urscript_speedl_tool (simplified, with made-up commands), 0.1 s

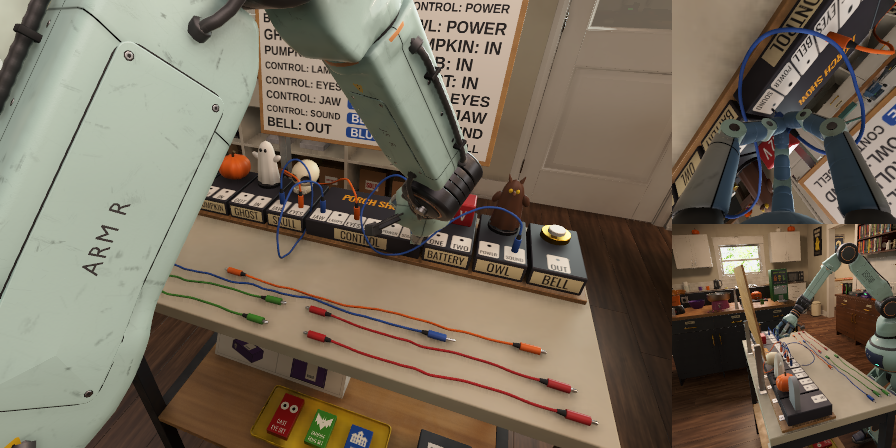R 145 396 601, 7 69 72, 8 -73 68, 1, tips 0 -6 141, 10 1 143, -10 2 143. Base. Camera 491, 0 56 83, 100 0 0

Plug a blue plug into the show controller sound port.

speedl(in_tool([0.002, 0.009, 0.021, 0.04, 0.05, 0.05]), a=5)
rq_move(255)
set_thumb([0.000, 0.000, 0.000])
set_index([0.000, 0.000, 0.000])
set_middle([0.000, 0.000, 0.000])
set_base([0.000, 0.000, 0.00])
